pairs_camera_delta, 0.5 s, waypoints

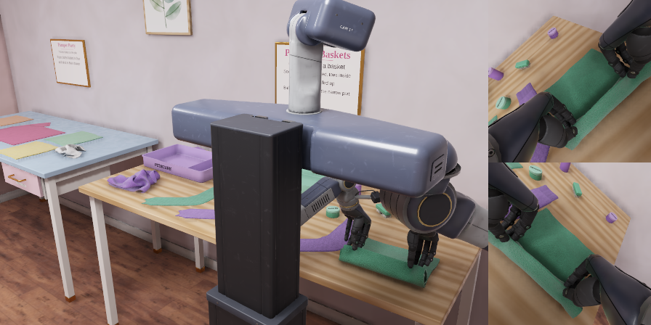R 477 287 1271, -20 98 10, 44 0 90, 0, tips 13 40 125, 17 54 126, 4 55 125, -13 47 122, -28 49 109. L 348 257 1364, -13 99 6, -71 -6 -70, 1, tips 15 -37 124, 20 -53 126, 4 -52 126, -13 -47 122, -27 -49 109. Base. Camera 751, -2 -95 -32

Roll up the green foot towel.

R: position x=+14 y=+11 z=+21 rotation rx=-4.8 ry=-1.2 rz=+3.6 grip=-1 thumb thumb_x=+5 thumb_y=+26 thumb_z=-11 index index_x=+2 index_y=-17 index_z=-7 middle middle_x=+1 middle_y=-6 middle_z=-3 ring ring_x=+0 ring_y=+0 ring_z=+0 little little_x=+0 little_y=+0 little_z=+0 | L: position x=+12 y=+11 z=+22 rotation rx=-4.8 ry=-1.5 rz=+3.6 grip=-1 thumb thumb_x=+2 thumb_y=-23 thumb_z=-10 index index_x=+0 index_y=+13 index_z=-5 middle middle_x=+1 middle_y=+7 middle_z=-3 ring ring_x=+0 ring_y=+0 ring_z=+0 little little_x=+0 little_y=+0 little_z=+0 | base forward=+0 left=+0 turn_left=+0.0
